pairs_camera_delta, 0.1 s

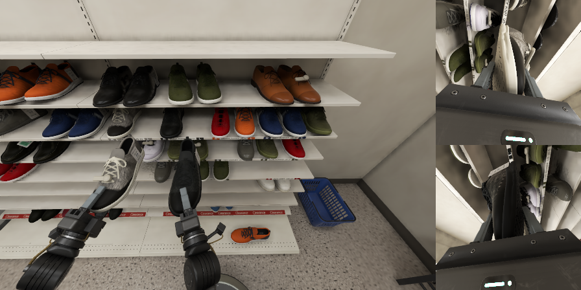R -113 175 499, -35 -69 63, -3 68 73, 56. L -385 170 503, 19 -72 66, -2 -68 -73, 55. Base. Head 0 42. Camera 1485, 0 -74 -67

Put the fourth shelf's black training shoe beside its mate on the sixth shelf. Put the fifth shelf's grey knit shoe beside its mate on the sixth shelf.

R: position x=+1 y=-16 z=-16 rotation rx=+0.7 ry=-0.1 rz=+0.1 grip=-10 | L: position x=+1 y=-16 z=-16 rotation rx=+0.8 ry=+0.0 rz=-0.1 grip=-10 | base forward=+0 left=+0 turn_left=+0.0 | head pan=+0.1 tilt=+0.0
